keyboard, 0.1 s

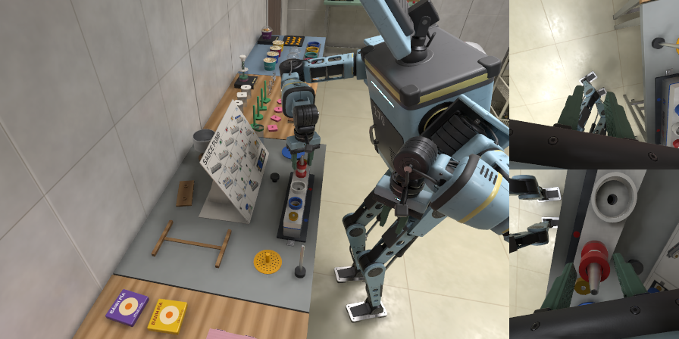R 154 783 962, 1 100 0, -95 1 -30, 50. L 319 638 540, 0 100 0, -79 0 61, 29. Base. Camera 916, -2 64 77, 100 3 0

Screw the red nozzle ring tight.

R> x19
